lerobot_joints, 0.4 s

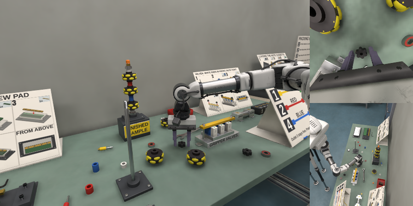R joints 43 89 -100 113 -95 82 -87, 680 102 869, 1 0 -100, 39 92 0, 44. Torso joints 680. Base. Camera 82 354 1238, 93 -22 -28, -25 -97 -5
{"j1.pos": 43.2, "j2.pos": 88.9, "j3.pos": -99.6, "j4.pos": 113.2, "j5.pos": -95.2, "j6.pos": 81.6, "j7.pos": -86.7, "grip.pos": 40, "t1.pos": 680.2, "forward.pos": 0.0, "left.pos": 0.0, "turn_left.pos": 0.0}

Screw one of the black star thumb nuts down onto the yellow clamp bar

{"j1.pos": 43.2, "j2.pos": 88.9, "j3.pos": -99.6, "j4.pos": 113.2, "j5.pos": -95.2, "j6.pos": 81.6, "j7.pos": -86.7, "grip.pos": 4, "t1.pos": 680.2, "forward.pos": 0.0, "left.pos": -0.1, "turn_left.pos": 0.0}
